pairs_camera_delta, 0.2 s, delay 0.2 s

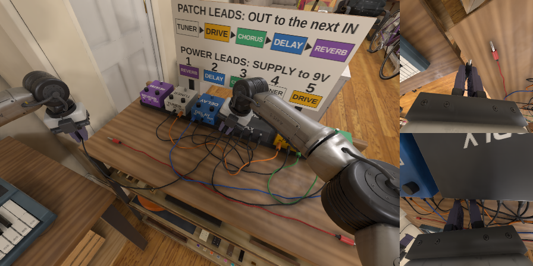R 92 -21 623, -27 55 79, 86 51 -6, 16. L -382 7 566, 0 68 73, 90 -31 29, 9. Base. Camera 516, 0 -68 -73

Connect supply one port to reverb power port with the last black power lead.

R: position x=+6 y=-45 z=-57 rotation rx=+0.1 ry=+0.0 rz=+0.0 | L: position x=+0 y=+0 z=+0 grip=-9 | base forward=+0 left=+0 turn_left=+0.0
